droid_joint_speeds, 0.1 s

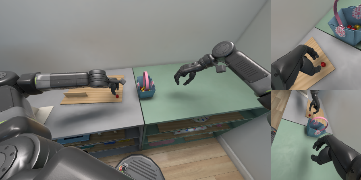R joints 88 23 -72 61 109 -80 -55, 570 -72 141, 0 0 -100, -2 100 0, 22, tips 15 28 125, 24 65 125, 6 65 125, -10 40 66, -21 39 60. L joints 94 75 -99 131 47 -75 81, 422 313 70, 3 0 -100, -96 -29 -3, 30, tips 15 -25 124, 23 -69 126, 7 -69 125, -10 -40 66, -22 -39 59. Torso joints 279. Base. Head 22 44. Camera 94 32 510, 63 27 -73, 37 -93 -2

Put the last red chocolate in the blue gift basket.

[0.00, 0.00, 0.00, 0.00, 0.00, 0.00, 0.00, 0.77, 0.000, 0.000, 0.000, 0.000, 0.000, 0.000, 0.000, 0.000, 0.000, 0.000, 0.000, 0.000, 0.000, 0.000, 0.000, 0.00, 0.00, 0.00, 0.00, 0.00, 0.00, 0.00, 0.70, 0.000, 0.000, 0.000, 0.000, 0.000, 0.000, 0.000, 0.000, 0.000, 0.000, 0.000, 0.000, 0.000, 0.000, 0.000, 0.000, 0.000, 0.000, 0.00, 0.00, 0.00]
